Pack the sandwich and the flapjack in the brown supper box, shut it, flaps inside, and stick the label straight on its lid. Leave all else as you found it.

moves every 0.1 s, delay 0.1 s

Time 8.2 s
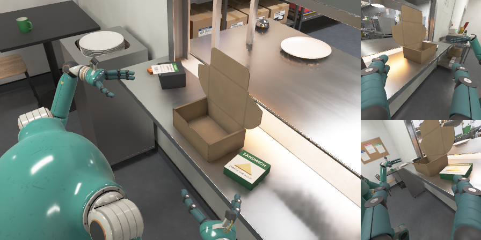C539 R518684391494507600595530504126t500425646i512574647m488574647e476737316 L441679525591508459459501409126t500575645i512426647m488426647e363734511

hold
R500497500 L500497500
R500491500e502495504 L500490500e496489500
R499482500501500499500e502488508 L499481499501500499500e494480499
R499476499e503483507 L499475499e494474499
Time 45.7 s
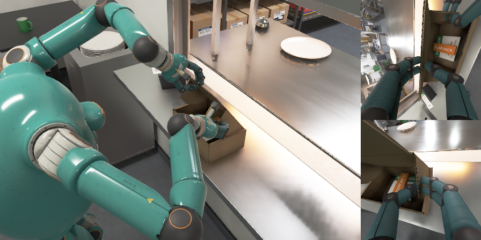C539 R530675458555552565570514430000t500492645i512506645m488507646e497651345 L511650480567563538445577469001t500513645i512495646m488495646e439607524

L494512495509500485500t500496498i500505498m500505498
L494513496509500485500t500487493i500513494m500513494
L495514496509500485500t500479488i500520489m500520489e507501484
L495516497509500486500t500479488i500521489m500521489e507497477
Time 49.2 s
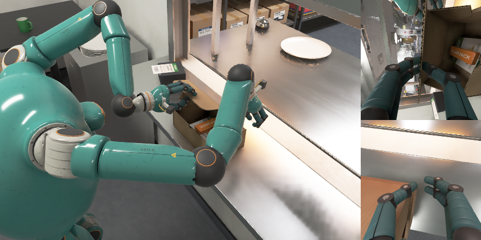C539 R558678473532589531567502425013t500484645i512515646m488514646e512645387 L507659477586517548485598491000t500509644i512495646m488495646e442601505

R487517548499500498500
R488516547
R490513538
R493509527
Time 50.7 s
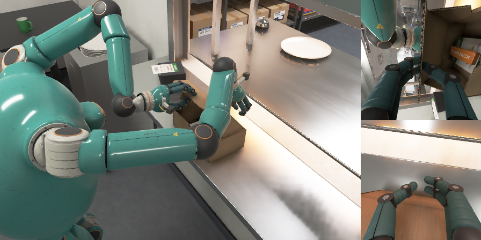C539 R553687496534589531567500425013t500484645i512515646m488514646e511648408 L507659477586517548485598491000t500509644i512495646m488495646e442601505

hold
R495503503499500501500 Lt500482490i500519490e499497497
R490507506498500501500 Lt500483491m500519490e498495493
R485510508498500502500 L498507499i500518490e499495488
R482511508498500503500 L495515497500499500500t500484492i500518491e503502486
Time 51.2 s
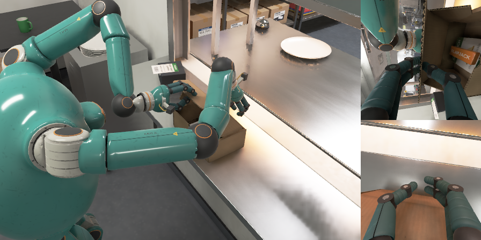C539 R550688498533590529567500425013t500484645i512515646m488514646e510649410 L506659477586517548485599491000t500509644i512495646m488495646e441599502

R484510503498500502500 L494520496i500517491m500518491e505505484
R490505499 L496520497e503502482
R495503498 L498520498
L500518499
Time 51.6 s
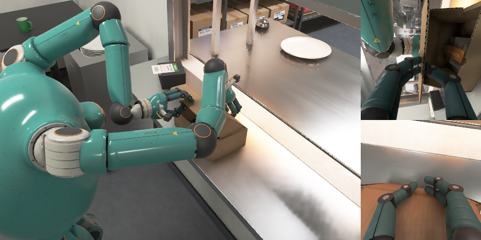C539 R545691499531591528567500426013t500485645i512515646m488515646e510650411 L504666475586517549486599492000t500510644i512495646m488495646e443601495

R497503499 L501513501
Rm500499500 L502506501i500515493m500516492
hold
Rt500498501
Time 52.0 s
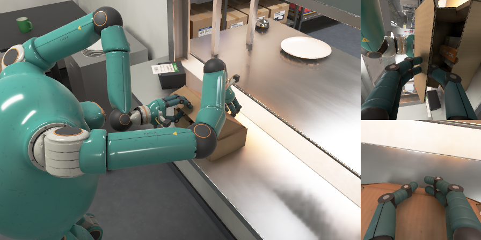C539 R544691499531591528567500426013t500485645i512515646m488516647e510650411 L503670475586516549486599492000t500511645i512496646m488495646e444603494

L503503502t500486493i500511495m500512494
L504507502498499503500t500495498i500504499m500504499
Rt500498501m500498500 L506511503497499504500t500501500i500499500m500499500
L507513504496499506500t500502500i500498500m500498500
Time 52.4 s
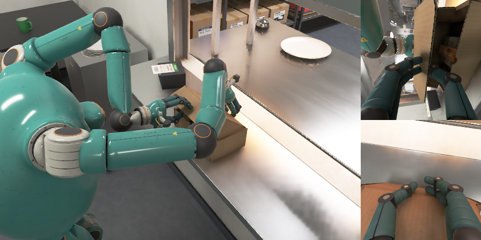C539 R544691499531591528567500426013t500485645i512515646m488516647e510650411 L503671475585518549484598491001t500513646i512494646m488494646e444604495

L508513504495499508500t500502499i500498500m500498500
Rt500498500 L508511504494500510500t500501499i500499499m500499499
Rm500497499 L507511505493500512500t500507498i500489499m500489499
Rt500497500 L507511504492500512500t500514497i500480499m500480499
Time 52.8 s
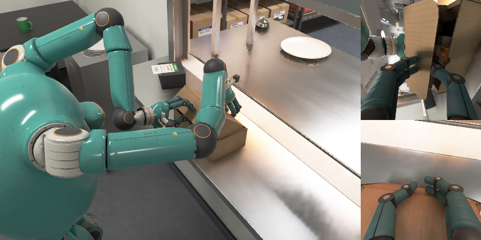C539 R544691499531591528567500426014t500484646i512515646m488516647e510650411 L505676476582530549474595485020t500523647i512486647m488486647e444604499

L506510504492500512500t500513497i500479499m500479499
Rm500497499 L504507503492500512500t500509498i500481499m500482499
L503507502493500511500t500499500m500488499
Rt500498501 L503507502493501510500i500494500m500494500
